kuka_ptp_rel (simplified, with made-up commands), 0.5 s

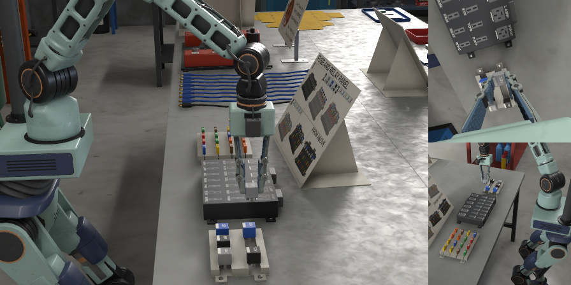R joints 36 36 14 93 -11 53 -108, 505 -236 932, -1 0 -100, 100 -1 -1, 27. Torso joints 352. Base. Camera 387 -1618 1558, 2 93 -36, 100 -4 -3

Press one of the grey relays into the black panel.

PTP_REL {A1 -10.97, A2 -3.55, A3 1.42, A4 6.88, A5 -0.29, A6 -3.18, A7 13.32}
GRIP(16.3)
